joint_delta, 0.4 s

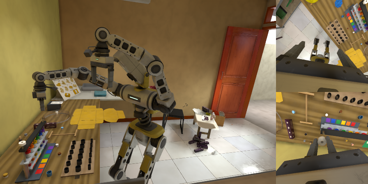R joints -55 140 40 53 126 -87 -166, 542 -420 275, 0 0 -100, 25 97 0, 28. L joints 150 -1 -137 44 -21 111 -149, 440 78 531, 0 0 -100, 0 -100 0, 110. Torso joints 381. Base. Camera 874 654 693, -75 -61 -27, -64 76 7

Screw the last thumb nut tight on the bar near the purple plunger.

R479495503516494529490493 L499500500499500500500500 B500500500
